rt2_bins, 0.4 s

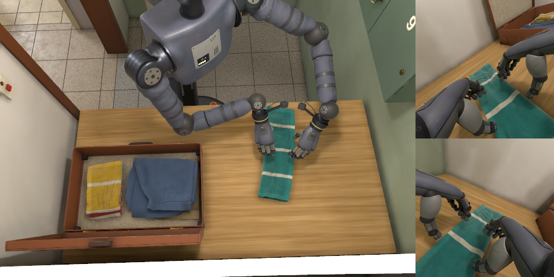R 461 66 83, 22 22 -95, 78 -62 4, 65, tips 15 7 124, 21 87 126, 4 86 125, -12 87 122, -28 89 109. L 531 130 83, -24 -17 -96, -51 86 -3, 65, tips 15 -6 125, 21 -87 125, 4 -87 125, -13 -87 122, -27 -87 110. Base. Camera 662 -431 1402, -28 21 -94, 65 76 -2

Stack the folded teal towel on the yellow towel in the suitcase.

0 129 128 116 127 126 128 83 128 128 128 128 128 128 128 128 128 128 128 128 128 128 128 128 127 116 126 128 130 81 128 128 128 128 128 128 128 128 128 128 128 128 128 128 128 128 128 128
